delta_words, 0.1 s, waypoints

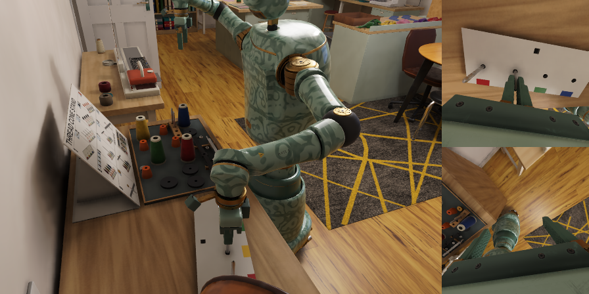R -175 371 1473, 0 100 0, 8 0 100, 110. L 23 587 506, -1 100 0, -5 0 100, 7. Base. Camera 666, 0 54 84, 100 -1 0

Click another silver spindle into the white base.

R right 0 L down 4 tipnear 1 close 7 B500500500
